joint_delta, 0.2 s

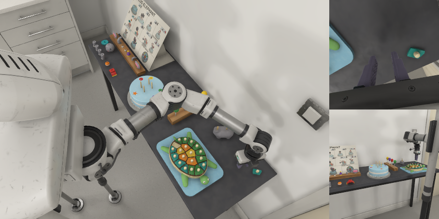R joints -38 95 104 80 82 77 -134, 832 -7 845, -1 -1 -100, 100 6 -1, 29. Torso joints 641. Base. Camera 424 -318 1828, 9 56 -83, 99 -16 0

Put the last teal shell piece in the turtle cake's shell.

R590472504344494505498500 B500500500
